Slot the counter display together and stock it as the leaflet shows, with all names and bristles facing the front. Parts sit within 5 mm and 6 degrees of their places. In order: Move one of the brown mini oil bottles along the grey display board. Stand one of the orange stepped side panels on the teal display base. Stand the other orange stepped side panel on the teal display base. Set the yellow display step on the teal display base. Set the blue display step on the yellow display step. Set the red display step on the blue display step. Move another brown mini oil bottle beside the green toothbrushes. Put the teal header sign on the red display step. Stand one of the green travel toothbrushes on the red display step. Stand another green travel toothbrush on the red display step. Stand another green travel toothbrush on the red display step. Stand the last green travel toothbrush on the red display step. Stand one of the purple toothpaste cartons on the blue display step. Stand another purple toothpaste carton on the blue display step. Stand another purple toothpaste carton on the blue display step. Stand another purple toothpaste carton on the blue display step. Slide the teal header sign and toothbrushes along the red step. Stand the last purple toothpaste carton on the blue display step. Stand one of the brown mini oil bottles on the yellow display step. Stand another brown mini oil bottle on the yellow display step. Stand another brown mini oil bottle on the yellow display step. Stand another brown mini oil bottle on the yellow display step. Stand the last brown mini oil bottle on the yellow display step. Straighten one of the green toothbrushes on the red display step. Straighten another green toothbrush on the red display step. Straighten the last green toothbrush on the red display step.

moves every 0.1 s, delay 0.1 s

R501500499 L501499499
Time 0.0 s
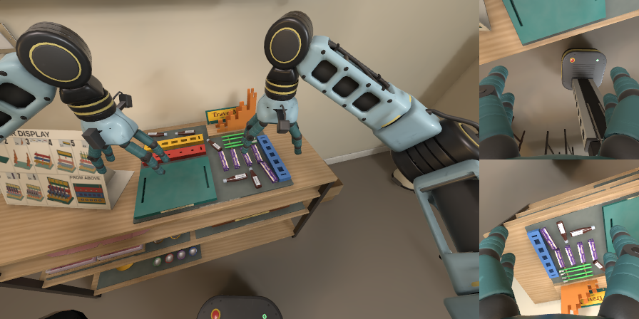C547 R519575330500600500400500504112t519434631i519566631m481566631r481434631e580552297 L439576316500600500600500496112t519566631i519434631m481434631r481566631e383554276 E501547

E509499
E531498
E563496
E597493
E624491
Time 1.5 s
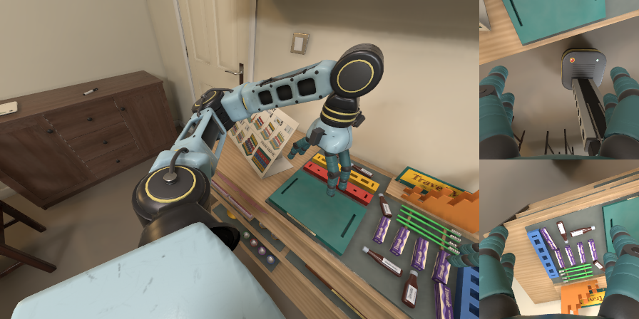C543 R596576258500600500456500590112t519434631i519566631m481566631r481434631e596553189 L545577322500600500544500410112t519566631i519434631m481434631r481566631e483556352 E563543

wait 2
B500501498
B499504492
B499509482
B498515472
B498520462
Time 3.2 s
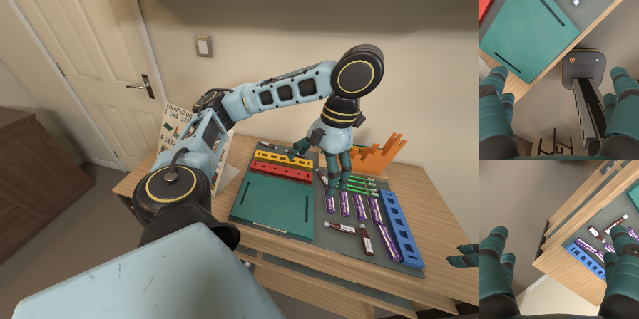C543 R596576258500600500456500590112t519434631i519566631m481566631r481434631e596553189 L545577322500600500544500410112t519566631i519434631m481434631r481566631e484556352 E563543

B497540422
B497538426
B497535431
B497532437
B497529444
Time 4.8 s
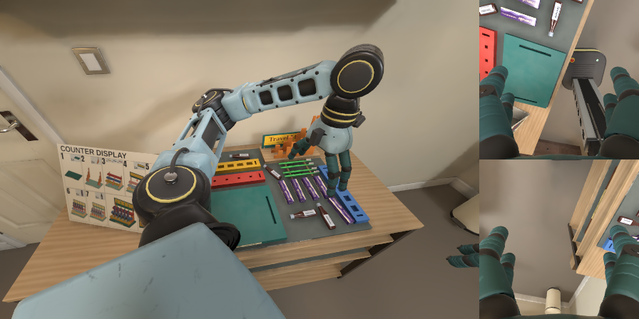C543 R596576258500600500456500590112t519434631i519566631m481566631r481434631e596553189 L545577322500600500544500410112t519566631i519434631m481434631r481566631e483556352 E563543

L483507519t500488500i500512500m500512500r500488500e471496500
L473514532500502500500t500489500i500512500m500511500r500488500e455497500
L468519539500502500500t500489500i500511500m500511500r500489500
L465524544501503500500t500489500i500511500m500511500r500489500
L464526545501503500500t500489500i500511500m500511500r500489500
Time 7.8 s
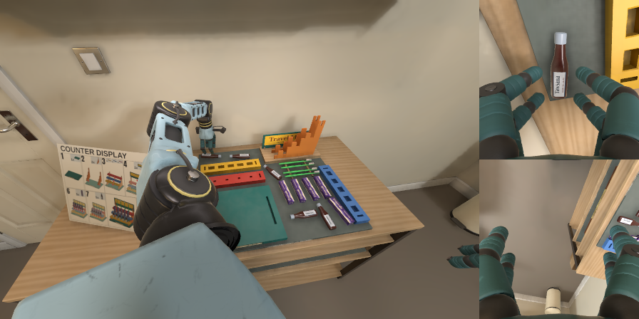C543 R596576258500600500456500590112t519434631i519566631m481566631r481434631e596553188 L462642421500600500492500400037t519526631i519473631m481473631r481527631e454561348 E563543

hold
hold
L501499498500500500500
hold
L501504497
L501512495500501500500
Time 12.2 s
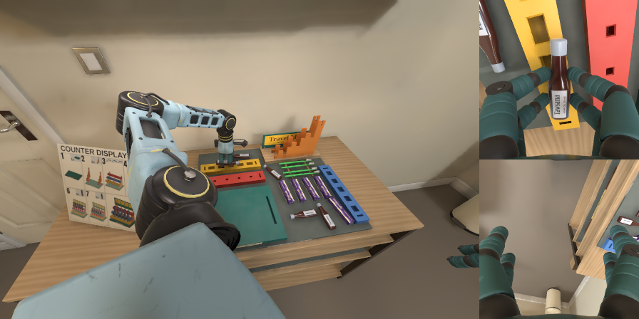C543 R596576258500600500456500590112t519434631i519566631m481566631r481434631e596553189 L488640393499600501492501400015t519515629i519484630m481482631r481520631e440552342 E563543

L547499450499498499500
L546500450499498500500
L546500451499497500500t499490497i500517493m500522491r500477490
L546500451499497500500t499491497i500515494m500520492r500479491
L547499451499497499500i500517493m500521491r500477490
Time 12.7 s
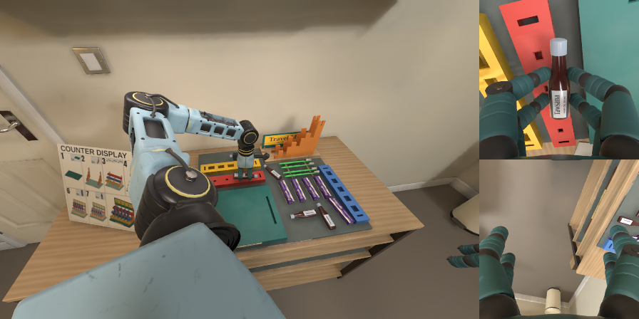C543 R596576258500600500456500590112t519434631i519566631m481566631r481434631e596553189 L508640372499600501495501400015t519516629i519484630m481482631r481520631e444553344 E563543

L546500450499497499500t500490496i500516493r500478490
L546500451500497499500t500489496i500517492m500522490r500477490
L545500451500496499500t500488495i500520491m500525488r500474488
L545500451500496499500t500486494i500522489m500527487r500472486
L545500450499495500500e544518509
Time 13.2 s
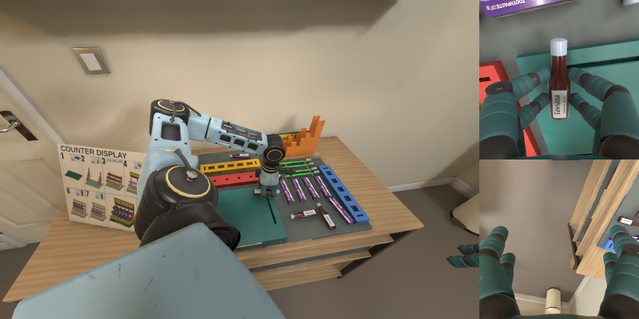C543 R596576258500600500456500590112t519434631i519566631m481566631r481434631e596553189 L527641351499600501500501400016t519516630i519484630m481481631r481520631e455560349 E563543

L545502450499495500500
L545502451500495500500i500523489m500528486r500472486
L542505453500495499500
L539506456500494499500
L531508464500494499500
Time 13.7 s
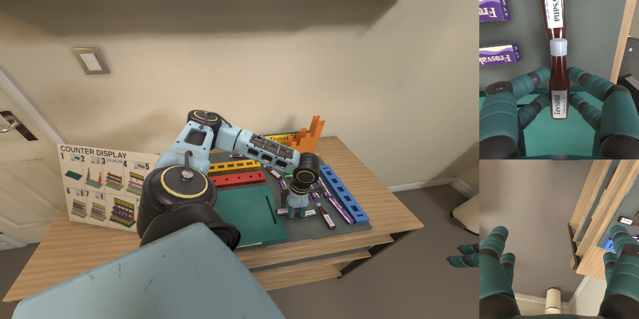C543 R596576258500600500456500590112t519434631i519566631m481566631r481434631e596553189 L548642328499600500508500400015t519516629i519484630m481482631r481519631e480571351 E563543

L524508472500495499500
L513506483
hold
L501500497t500488495i500520491m500525488r500474488
Lt500492497i500515494m500520491r500479491
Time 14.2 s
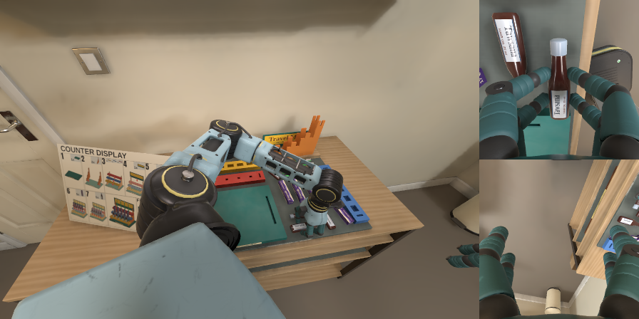C543 R596576258500600500456500590112t519434631i519566631m481566631r481434631e596553189 L556645319500600500514500401015t519516629i519484630m481482631r481519631e487574349 E563543

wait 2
Lt500491497m500521491
L499499500
L498500500
hold
L499500500
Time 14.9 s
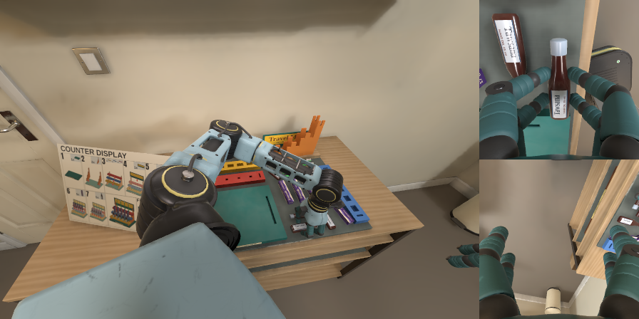C543 R596576258500600500456500590112t519434631i519566631m481566631r481434631e596553189 L556645319500600500514500401016t519516629i519484630m481481631r481520631e487574349 E563543

hold
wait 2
L501508499500501501500
L502516500501502501500
L502519500
L501516500t500490496i500517493m500522490r500477490
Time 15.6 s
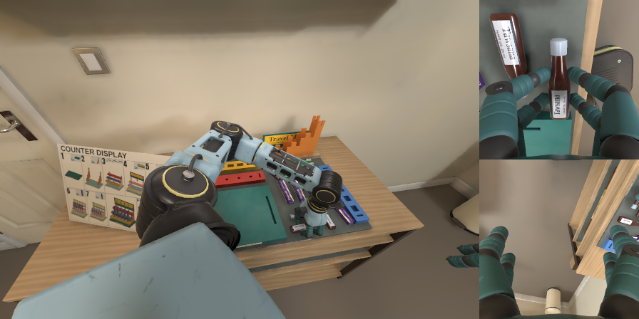C543 R596576258500600500456500590112t519434631i519566631m481566631r481434631e596553189 L557648320499600500513500401016t519516629i519484630m481481631r481520631e488575348 E563543

Lt500488495i500520491m500525488r500474488
L499504499
hold
Lr500473487
Lt499487495i500522490m500527487r500472486
Rt500506500i500494500m500494500r500506500 Lt500489496i500518492m500522490r500477490
Rt500512500i500488500m500488500r500512500 Lt500496499i500506498m500508498r500492498
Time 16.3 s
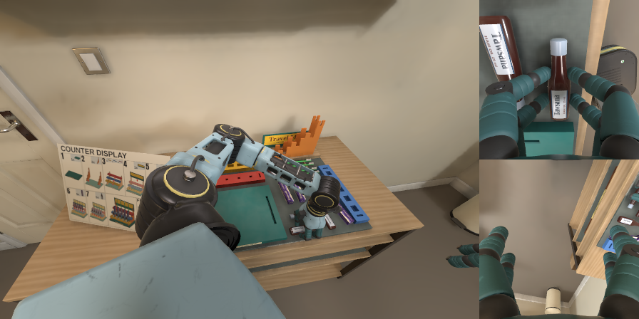C543 R596576258500600500456500590112t519434631i519566631m481566631r481434631e596553189 L557652320499600501512501401015t519516629i519484630m481481631r481519630e489577348 E563543

Rt500512500 Lt500501500i500499500m500499500r500501500
Rt500511500i500489500m500489500r500511500 Lt500503500i500497500m500497500r500503500
Rt500511500i500489500m500489500r500511500 Lt500504500i500497500m500497500r500503500
Rt500511500i500489500m500489500r500511500
Rt500511500i500489500m500489500r500511500 Lt500501500r500502500
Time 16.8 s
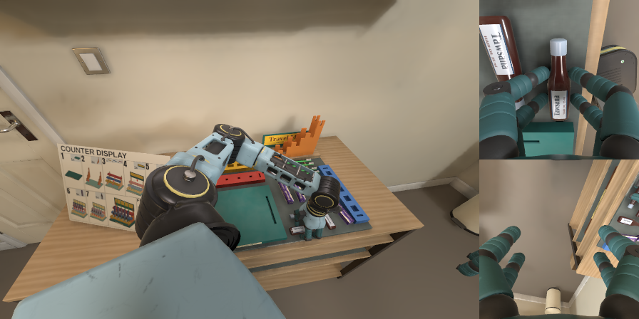C543 R596576258500600500456500590085t519450631i519551632m481551632r481449632e596553189 L557652320499600501512501401021t519518629i519481630m481478631r481522631e489577348 E563543

Rt500511500i500490500m500490500r500510500
Rt500511500i500489500m500489500r500511500 Lr500502500
Rt500512500i500489500m500489500r500511500
Rt500512500i500489500m500489500r500511500
Rt500513499i500488499m500488499r500512499
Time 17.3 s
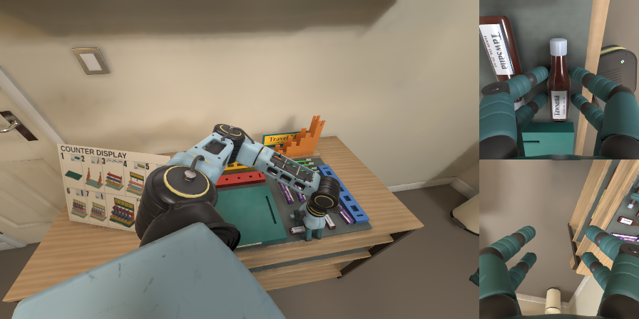C543 R596576258500600500456500590052t519467632i519536632m481536632r481464632e596553189 L557652320499600501512501401024t519520630i519480630m481478631r481524630e489577348 E563543

Rt500506499i500487499m500487499r500513499 Lm500499500
Rt500506500i500494500m500494500r500506500
Rt500503500i500495500m500495500r500505500
Ri500496499m500496499r500504499
Rt500510496i500483494m500483494r500517494
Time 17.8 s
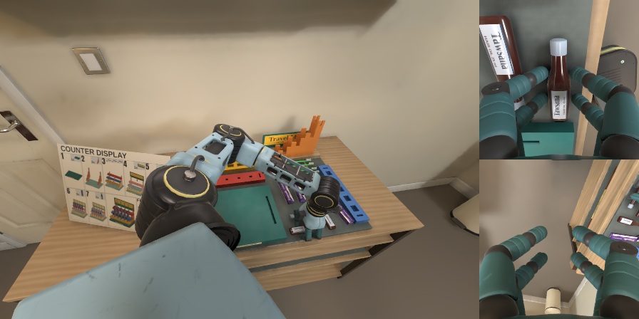C543 R596576258500600500456500590027t519480631i519523631m481523631r481477631e596553189 L557652320499600501512501401024t519520630i519480630m481477631r481524630e489577348 E563543

Rt500504499i500494499m500494499r500506499
Rt500509497i500487496m500487496r500513496 L499497499
Rt500495502i500506503m500506503r500494503 L499487499
L500474499t500501500i500498500r500499500
L500462499500500501500t500503501i500497500m500499500
